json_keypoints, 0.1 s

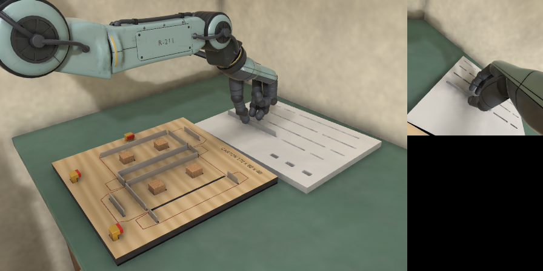R 765 -25 43, 3 -1 -100, 99 -13 3, 13, tips 20 40 149, 31 72 150, 8 72 150, -13 49 80. Base. Camera 110 -535 447, 61 63 -48, 70 -72 -5
{"arm": {"points": [761.2, -24.4, 163.3, 748.5, -23.0, 42.9, 781.4, -27.4, 43.9], "thumb": [19.8, 39.9, 148.8], "index": [31.1, 72.0, 150.0], "middle": [7.9, 72.4, 149.8], "ring": [-13.5, 48.5, 79.8]}, "base": [0.0, 0.0, 0.000]}

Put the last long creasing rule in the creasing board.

{"arm": {"points": [761.1, -24.4, 153.2, 752.8, -23.6, 32.9, 777.3, -26.9, 33.7], "thumb": [19.9, 44.9, 148.8], "index": [31.1, 67.0, 150.0], "middle": [7.9, 67.4, 149.8], "ring": [-13.5, 48.4, 79.2]}}
